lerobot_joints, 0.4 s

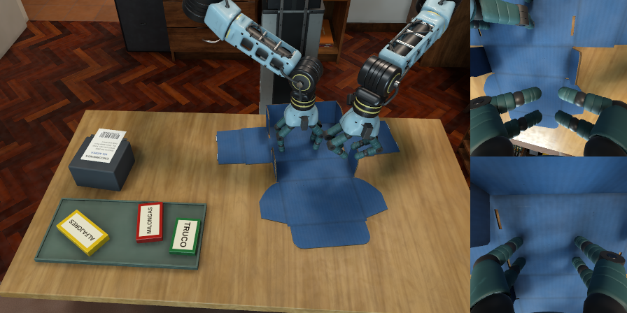R joints 79 10 -109 73 85 -67 -30, 479 -17 17, 0 0 -100, -9 100 0, 76, tips 18 -46 131, 19 46 131, -19 46 131, -19 -46 131. L joints 75 20 -88 62 81 -70 -42, 591 86 80, 11 -15 -98, -9 98 -16, 19, tips 19 19 108, 19 -17 107, -19 -16 107, -19 16 107. Torso joints 714. Base. Camera 1279 -147 802, -69 -4 -73, -3 100 -2
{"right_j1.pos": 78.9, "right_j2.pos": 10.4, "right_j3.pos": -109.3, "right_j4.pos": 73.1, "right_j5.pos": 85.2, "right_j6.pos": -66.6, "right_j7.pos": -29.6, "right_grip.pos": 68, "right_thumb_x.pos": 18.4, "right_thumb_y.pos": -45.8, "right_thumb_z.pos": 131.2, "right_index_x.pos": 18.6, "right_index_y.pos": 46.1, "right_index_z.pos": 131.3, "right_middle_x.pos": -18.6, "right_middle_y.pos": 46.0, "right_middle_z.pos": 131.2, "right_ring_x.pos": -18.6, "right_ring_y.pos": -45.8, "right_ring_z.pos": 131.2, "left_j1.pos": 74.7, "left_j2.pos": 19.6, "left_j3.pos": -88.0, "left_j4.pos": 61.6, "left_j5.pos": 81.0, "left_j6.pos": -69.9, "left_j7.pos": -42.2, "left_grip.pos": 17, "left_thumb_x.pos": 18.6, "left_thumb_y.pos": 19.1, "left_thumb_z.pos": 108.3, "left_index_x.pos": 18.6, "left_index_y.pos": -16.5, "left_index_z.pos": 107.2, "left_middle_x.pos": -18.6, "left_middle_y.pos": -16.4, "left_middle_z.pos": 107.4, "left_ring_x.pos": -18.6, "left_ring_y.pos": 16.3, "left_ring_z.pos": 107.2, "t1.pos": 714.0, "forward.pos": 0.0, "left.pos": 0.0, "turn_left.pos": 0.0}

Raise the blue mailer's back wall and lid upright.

{"right_j1.pos": 78.0, "right_j2.pos": 10.3, "right_j3.pos": -109.5, "right_j4.pos": 72.3, "right_j5.pos": 85.1, "right_j6.pos": -65.6, "right_j7.pos": -30.3, "right_grip.pos": 54, "right_thumb_x.pos": 17.7, "right_thumb_y.pos": -42.1, "right_thumb_z.pos": 131.3, "right_index_x.pos": 18.6, "right_index_y.pos": 44.2, "right_index_z.pos": 131.9, "right_middle_x.pos": -18.6, "right_middle_y.pos": 44.6, "right_middle_z.pos": 131.5, "right_ring_x.pos": -18.6, "right_ring_y.pos": -45.2, "right_ring_z.pos": 131.0, "left_j1.pos": 76.1, "left_j2.pos": 15.1, "left_j3.pos": -91.6, "left_j4.pos": 54.8, "left_j5.pos": 75.1, "left_j6.pos": -70.2, "left_j7.pos": -41.7, "left_grip.pos": 11, "left_thumb_x.pos": 18.6, "left_thumb_y.pos": 14.6, "left_thumb_z.pos": 108.2, "left_index_x.pos": 18.6, "left_index_y.pos": -13.6, "left_index_z.pos": 107.8, "left_middle_x.pos": -18.6, "left_middle_y.pos": -13.6, "left_middle_z.pos": 107.8, "left_ring_x.pos": -18.6, "left_ring_y.pos": 13.6, "left_ring_z.pos": 107.7, "t1.pos": 713.3, "forward.pos": 0.0, "left.pos": 0.1, "turn_left.pos": 0.0}
